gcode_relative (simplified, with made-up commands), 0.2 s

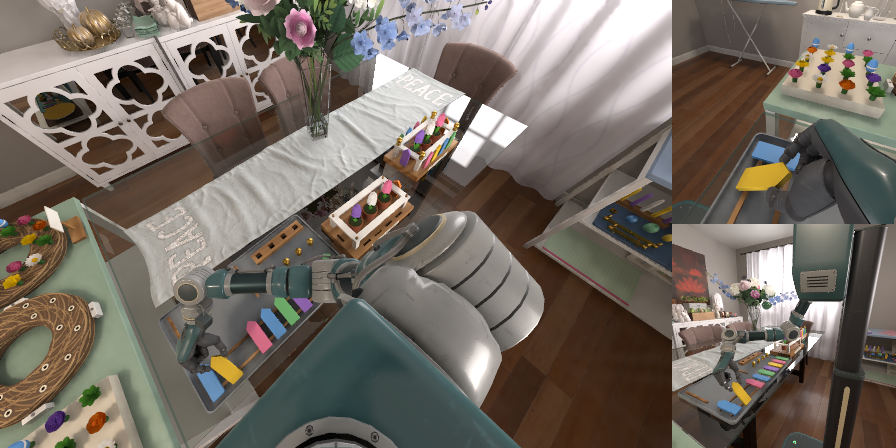R 313 184 69, -54 0 -84, 1 100 0, 18, tips 15 24 124, 15 69 126, 6 44 72, -10 41 63, -21 40 57. Base. Head -46 60. Camera 99 -49 755, 34 -36 -87, -72 -69 0

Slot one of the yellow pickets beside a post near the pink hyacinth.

G91 G1 X1.4 Y-6.7 Z19.7 A0.0 B-0.6 C0.0 S2.9
M100 (thumb) 0.1 0.3 -1.0
M100 (index) 0.0 -1.2 -1.1
M100 (middle) 0.0 0.1 -1.0
M100 (ring) 0.0 0.0 -1.0
